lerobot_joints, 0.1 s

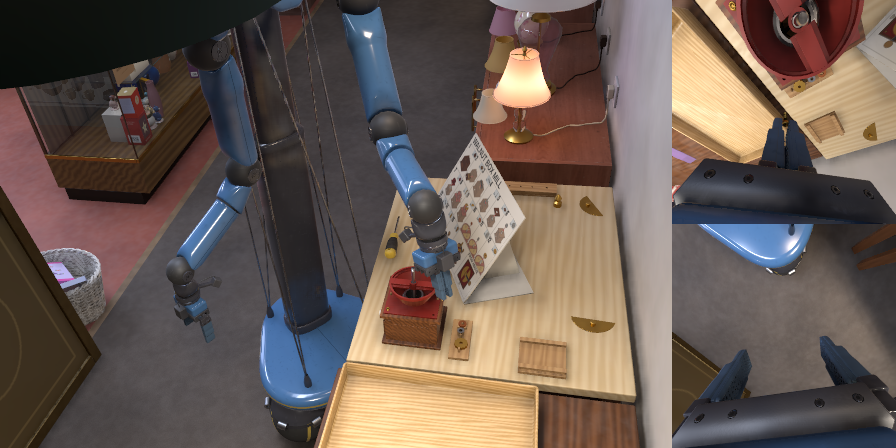R joints 78 -10 71 0 -62 0, 132 -449 726, 0 0 -100, 98 22 0, 94. L joints -21 38 56 -6 -80 21, 671 9 1004, 26 1 -97, 2 100 2, 8. Torso joints 831. Base. Camera 1556 -715 2111, -70 37 -61, 53 84 -10
{"right_j1.pos": 77.5, "right_j2.pos": -9.7, "right_j3.pos": 71.5, "right_j4.pos": 0.0, "right_j5.pos": -61.6, "right_j6.pos": -0.3, "right_grip.pos": 100, "left_j1.pos": -21.4, "left_j2.pos": 38.3, "left_j3.pos": 55.8, "left_j4.pos": -6.1, "left_j5.pos": -80.3, "left_j6.pos": 20.5, "left_grip.pos": 8, "t1.pos": 830.9, "forward.pos": 0.0, "left.pos": 0.0, "turn_left.pos": 0.0}

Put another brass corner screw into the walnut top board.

{"right_j1.pos": 77.5, "right_j2.pos": -9.7, "right_j3.pos": 71.6, "right_j4.pos": 0.0, "right_j5.pos": -61.6, "right_j6.pos": -0.2, "right_grip.pos": 100, "left_j1.pos": -22.8, "left_j2.pos": 35.0, "left_j3.pos": 55.1, "left_j4.pos": -6.5, "left_j5.pos": -76.0, "left_j6.pos": 22.0, "left_grip.pos": 0, "t1.pos": 831.0, "forward.pos": 0.1, "left.pos": 0.0, "turn_left.pos": 0.0}
